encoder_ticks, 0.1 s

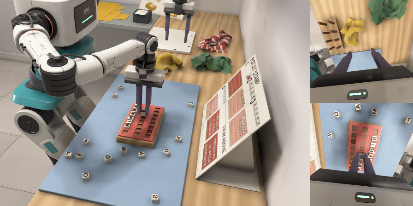R joints 85 49 -84 110 -92 93 152, 430 -210 77, 0 0 -100, -100 1 0, 17. L joints 125 40 -116 93 -65 87 135, 482 226 204, 0 0 -100, 100 -2 0, 77. Torso joints 294. Base. Camera 602 -1035 664, -13 83 -55, 98 19 5
3016,2608,1087,3304,998,3103,3774,17,3465,2508,723,3107,1312,3033,3582,77,294,0,0,2048

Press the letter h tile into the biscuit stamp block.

3010,2611,1084,3304,992,3097,3770,0,3465,2507,723,3106,1313,3033,3582,77,294,0,0,2048
